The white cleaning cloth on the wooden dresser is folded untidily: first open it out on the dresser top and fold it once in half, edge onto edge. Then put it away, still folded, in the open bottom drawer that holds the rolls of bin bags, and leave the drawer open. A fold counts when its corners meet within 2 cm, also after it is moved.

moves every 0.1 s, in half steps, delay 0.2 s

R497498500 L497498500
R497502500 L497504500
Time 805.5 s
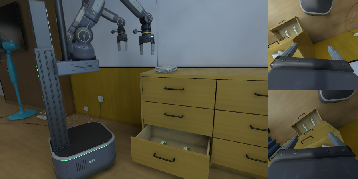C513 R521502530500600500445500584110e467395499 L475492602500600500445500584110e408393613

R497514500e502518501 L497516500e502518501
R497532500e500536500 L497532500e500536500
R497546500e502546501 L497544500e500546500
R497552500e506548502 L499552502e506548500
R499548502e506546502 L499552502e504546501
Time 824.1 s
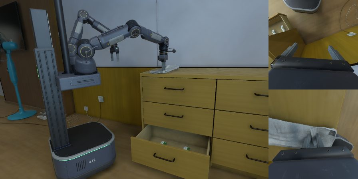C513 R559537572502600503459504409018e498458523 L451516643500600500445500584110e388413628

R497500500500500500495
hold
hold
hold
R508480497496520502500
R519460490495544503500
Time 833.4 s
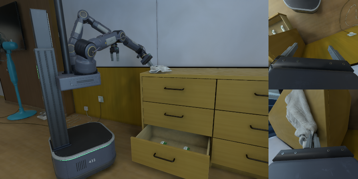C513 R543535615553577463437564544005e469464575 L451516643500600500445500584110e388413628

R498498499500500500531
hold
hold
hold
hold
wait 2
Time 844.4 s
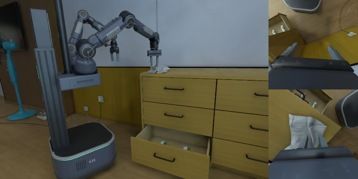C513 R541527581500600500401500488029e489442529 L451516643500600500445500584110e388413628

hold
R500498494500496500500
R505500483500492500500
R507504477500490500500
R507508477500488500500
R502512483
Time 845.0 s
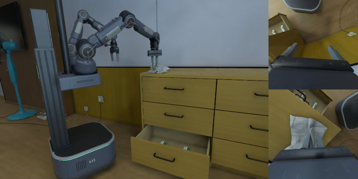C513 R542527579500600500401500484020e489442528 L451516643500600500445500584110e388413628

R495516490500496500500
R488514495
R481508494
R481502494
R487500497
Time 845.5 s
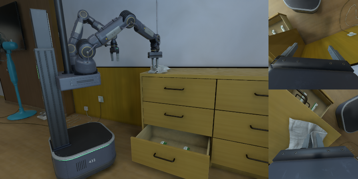C513 R541531576500600500402500479020e490442525 L451516643500600500445500584110e388413628

hold
hold
hold
R502500501500500500480
R504502501
R506504500
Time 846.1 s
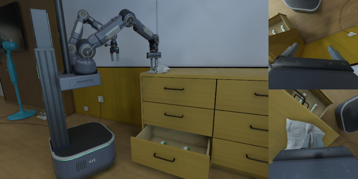C513 R539531576500600500402500479020e489441524 L451516643500600500445500584110e388413628

R506504500
hold
hold
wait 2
R487478502502510491500
R475460507503520481500
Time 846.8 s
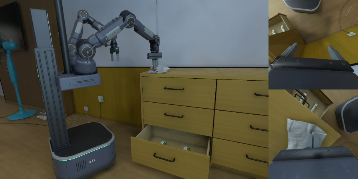C513 R541532576500600500402500479003e490442525 L451516643500600500445500584110e388413628

R461456511501530469500
R453468515500538460500
R447480515498540456500
R446492516496538456500
R443508517493538457500
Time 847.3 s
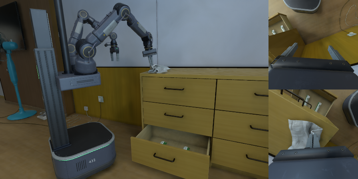C513 R534525578520598499402520499003e479429526 L451516643500600500445500584110e388413628

R443520517493538457500e438492595
R444530515490534460500
R451536513491528465500
R462538510493520475500
R476534506495514485500
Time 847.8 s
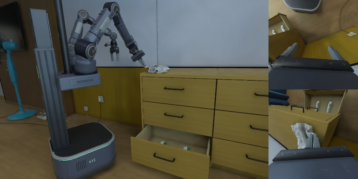C513 R519528583553583481421556526003e462423547 L451516643500600500445500584110e388413628

R489522501
R496508499500502497500
hold
hold
R498498499
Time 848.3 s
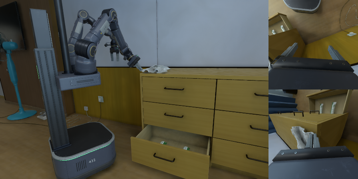C513 R514535584561574472433567531003e456428560 L451516643500600500445500584110e388413628

R498498499500500500533 L498498499500500500460
L498498499500500500460
L498498499500500500460
hold
L500498497500500500460
L500498497500500500460
L500500497500500500460
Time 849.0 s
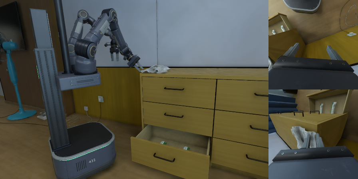C513 R514535584561574472432567531027e456428560 L451516643500600500445500584093e388413628

L500500500501500498472
hold
L498498499500500500500
R498494499 L501498496500502500500
R493474505500496503500 L519498482500510494500
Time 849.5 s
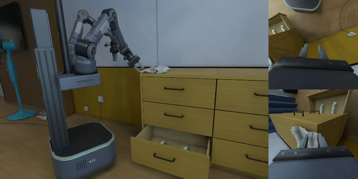C513 R514535584561574472433567531036e456428560 L451516643500600500445500584036e388413628

R492452506495486509500 L539498462499520489500
R514444496486466519500 L557498444498528485500
R543448484478448528500 L571498434496534480500
R561460476474436530500 L579500428496538478500
R565472474471432527500 L580500427497540476500
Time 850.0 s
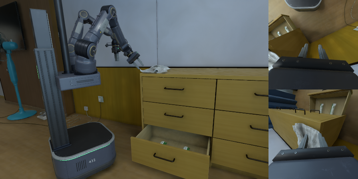C513 R514527585559577475425563519036e457423552 L459516636507600499457504590036e390413628

R566484473467430522500 L583498424497542476500
R566498473467430516500 L580496427497540476500
R568508471468428512500 L579500425497538476500
R569512470468426509500 L580504427497538476500
R568512471468426509500 L580508427500536476500
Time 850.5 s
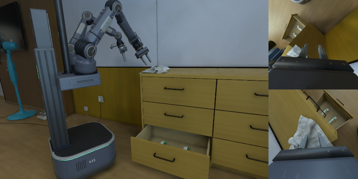C513 R531521578551585486421541455036e468422535 L480516617525596490494512599036e399417628

R566512473468426509500 L580510429503532476500
R563512473468430509500 L579514431503530476500
R561514473471434509500 L580518432503530476500
R548510478475446507500 L578520438504528477500
R533506484482460505500 L570516441503524479500
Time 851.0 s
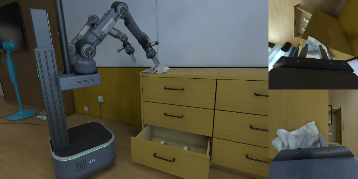C513 R550525571550587495465514407036e479428525 L502518598540589480527510596036e413426627

R515502492490478502500 L554512454503518481500
R505498497 L539508468502514486500
L520504483
L505500497500502497500
hold
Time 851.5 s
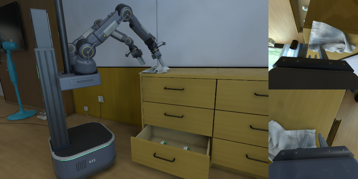C513 R558527567547588497495500400036e484433521 L519523584550582473547500588036e426436623

R497498500
hold
L497498500
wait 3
L494496500
hold
hold
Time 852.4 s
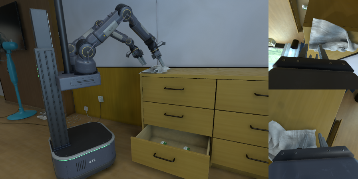C513 R558527567547588497495500400036e484433521 L520523583550582472548500588036e426437623

hold
R499516502497500500500 L495520503497502500500
R500534503494500500500 L490544505495504503500
R502544504492498501500 L488558508493506505500
R502542504 L489556506495504503500
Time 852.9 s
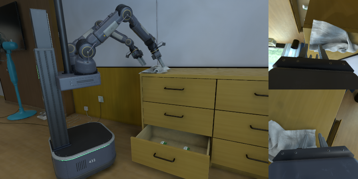C513 R558529567547588496495498400036e485434521 L519526584550582471549501587036e426437624

R499532502497500500500 L493544505497502500500
R497524500 L496532499
R497510500 L497514500
R497502500
hold
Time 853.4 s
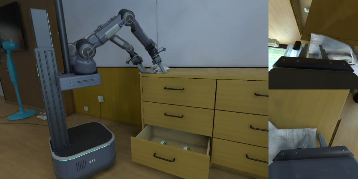C513 R559538568546588493495495400035e488439526 L518538585547582467551505586037e430446629

hold
hold
hold
R497502500500500500465 L500502500500500500464
hold
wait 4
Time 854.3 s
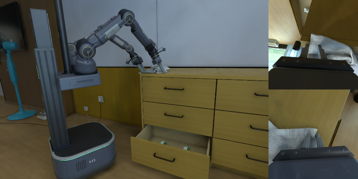C513 R559538568547588494495495400014e488439526 L518538585548582467551505586024e430446629

hold
hold
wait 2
R504494493510506498500 L498492499510500495500
R512482486521514494500 L498480499519500490500
R523462477519522493500 L501460498519498490500
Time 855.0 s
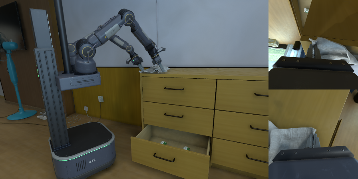C513 R559538568547588494495495400004e488439526 L518538585548582467551505586004e430446629

R528444477511528496500 L504442501511496494500
R534424482511530496500 L509426508508496494500
R535416488514530496500 L514418512512498492500
R536408495518528495500 L519410514518498489500
R538404502522524493500 L524404518522498487500
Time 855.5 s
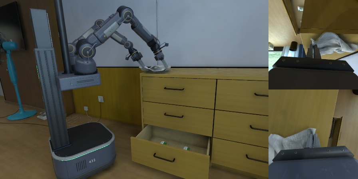C513 R565527564550587496476509403004e486435521 L520527586554582478549491587004e426435620

R537402509525520490500 L527404524525498487500
R533406513526516488500 L524406527525498487500
R528408519526510488500 L523408528525500487500
R526406522525506487500 L523406528523500486500
R524404527525504487500 L523406531524500484500
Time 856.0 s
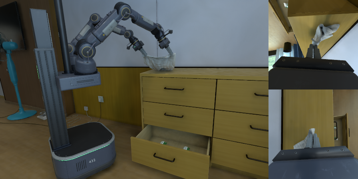C513 R575502565555583503458531415004e483431517 L526502591562578494546469583004e419425611

R526404531526502485500 L525404535526500485500
R528406535529502485500 L525406538529500485500
R528410541529502485500 L527410539529500482500
R527420545530500484500 L528420543530500481500
R530426550534500479500 L530426550533500481500
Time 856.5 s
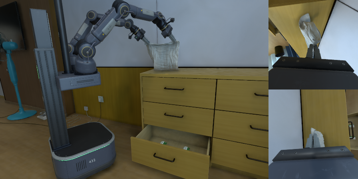C513 R583478572565574520460555426004e481429515 L533477599572569511541446573004e415420606

R537434558541500477500 L537434558540498479500
R543438569546500474500 L543438569546498474500
R546456575548500473500 L545456576549500471500
R544474578545500473500 L542476579545500473500
R536496571538500478500 L537498570538500478500e539536455
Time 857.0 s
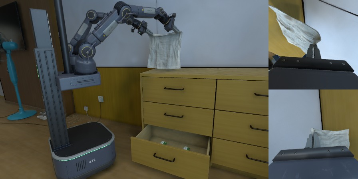C513 R593459586576551541472582450004e484432518 L543459614582547531528418550004e417421600

R528512559531500482500 L529512558530500481500e544546443
R518516543522500487500 L520518541522500487500e541548438
R510514528514500491500 L512514526515500492500
R504506514 L504506514
R498502506503500497500
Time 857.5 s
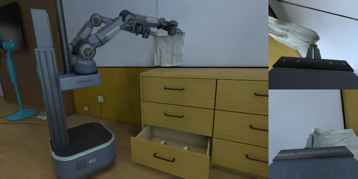C513 R603459603582522552488597479004e489442528 L553459631589520542512403521004e426430587

hold
hold
hold
L496498502501500498500
L496498502
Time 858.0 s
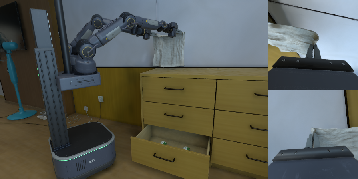C513 R603460605583518553490598482004e489443530 L554460632589517542510402518004e428433583

hold
hold
hold
hold
hold
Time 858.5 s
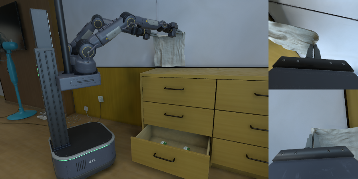C513 R603460605583518553490598482004e490443530 L554460632589517542510402518004e429434581

hold
hold
hold
hold
hold
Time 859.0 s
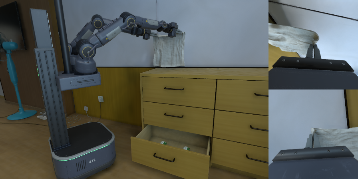C513 R603460605583518553490598482004e490443530 L554460632589517542510402518004e429434581

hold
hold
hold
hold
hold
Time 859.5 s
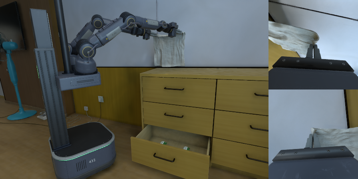C513 R603460605583518553490598482004e490443530 L554460632589517542510402518004e429434581

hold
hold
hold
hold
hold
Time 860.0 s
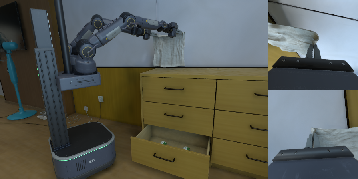C513 R603460605583518553490598482004e490443530 L554460632589517542510402518004e429434581

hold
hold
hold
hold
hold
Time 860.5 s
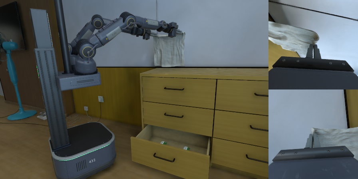C513 R603460605583518553490598482004e490443530 L554460632589517542510402518004e429434581

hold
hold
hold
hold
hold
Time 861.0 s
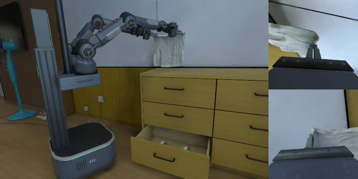C513 R603460605583518553490598482004e490443530 L554460632589517542510402518004e429434581

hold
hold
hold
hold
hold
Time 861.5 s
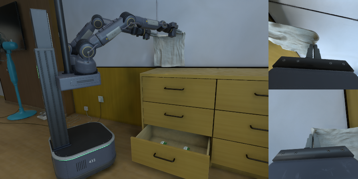C513 R603460605583518553490598482004e490443530 L554460632589517542510402518004e429434581

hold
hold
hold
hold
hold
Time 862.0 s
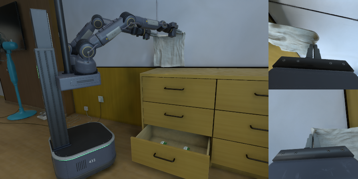C513 R603460605583518553490598482004e490443530 L554460632589517542510402518004e429434581

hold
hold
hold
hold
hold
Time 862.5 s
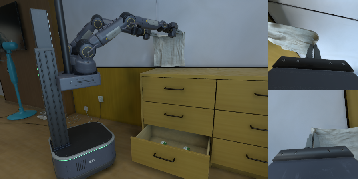C513 R603460605583518553490598482004e490443530 L554460632589517542510402518004e429434581

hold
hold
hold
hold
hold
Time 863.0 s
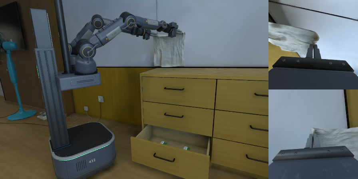C513 R603460605583518553490598482004e490443530 L554460632589517542510402518004e429434581

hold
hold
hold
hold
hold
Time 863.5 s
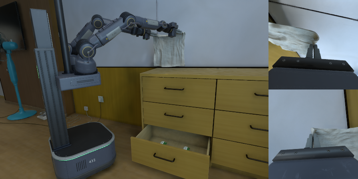C513 R603460605583518553490598482004e490443530 L554460632589517542510402518004e429434581

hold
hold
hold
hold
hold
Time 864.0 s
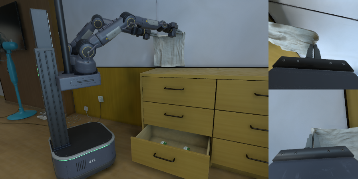C513 R603460605583518553490598482004e490443530 L554460632589517542510402518004e429434581

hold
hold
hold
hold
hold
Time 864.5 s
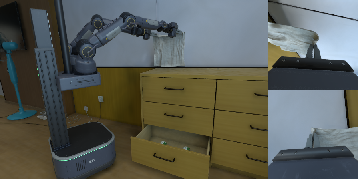C513 R603460605583518553490598482004e490443530 L554460632589517542510402518004e429434581

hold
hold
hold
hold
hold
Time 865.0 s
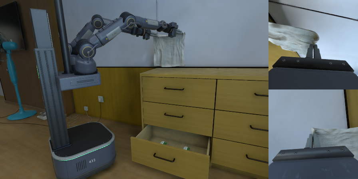C513 R603460605583518553490598482004e490443530 L554460632589517542510402518004e429434581

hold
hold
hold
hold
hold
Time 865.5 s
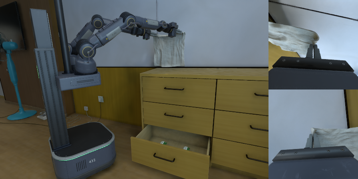C513 R603460605583518553490598482004e490443530 L554460632589517542510402518004e429434581

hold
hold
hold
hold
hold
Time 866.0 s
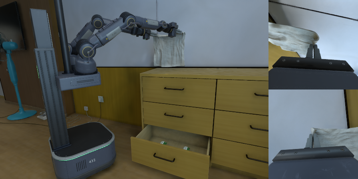C513 R603460605583518553490598482004e490443530 L554460632589517542510402518004e429434581

R497506497500500500500 L496508499500500500500
R497518495499500502500 L493520499497500500500
R495534490495500503500 L491534495495500503500
R492542485490500505500 L488542489490500505500
R484546473485500508500 L482548479485500508500
R476548461481500510500 L475550465481500510500
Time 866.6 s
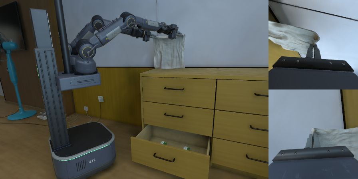C513 R603466603582521552488597479004e490443529 L553465631589520542512403521004e430436577

R473548458480500511500 L472550459480500511500
R473554458480500511500 L473554458481500513500
R473558461481500510500 L475560462482500511500
R476556463484500510500 L475560465484500510500
R476556463485500508500 L473558464485500508500
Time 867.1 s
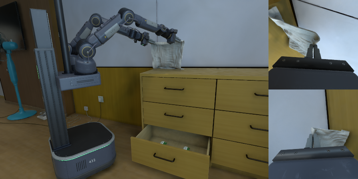C513 R598480593580537547480591463004e488438524 L548479622586535537520409537004e426430582

R476556461486500507500 L475558462485500508500
R475556462488500508500 L475558462486500507500
R475558459488500508500 L475560462486500507500
R475554459488500505500 L476556461489500506500
R475554459488500505500 L475554462489500506500
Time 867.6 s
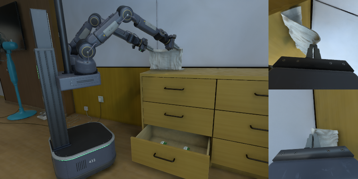C513 R592496583577548542474584452004e486435521 L542495612583545532526417549004e425432576

R473554461488502508500 L472556459489500506500
R475552459488502508500 L473554458489500506500
R473550458488500505500 L472554459488500508500
R471552454488500505500 L472554457486500507500
R471548454488500508500 L472550457486500507500
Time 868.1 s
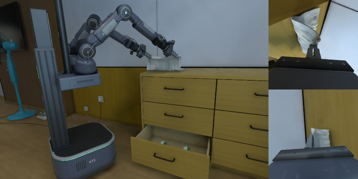C513 R586510572574557536469576443004e484433521 L536510601580553527531423556004e425437564

R470548452488500508500 L470550452488500508500
R471548451486500507500 L470548452488500508500
R470546452486500507500 L468548451489500506500
R470542450488500508500 L470544452488500505500
R470538450488500508500 L471538451486500507500
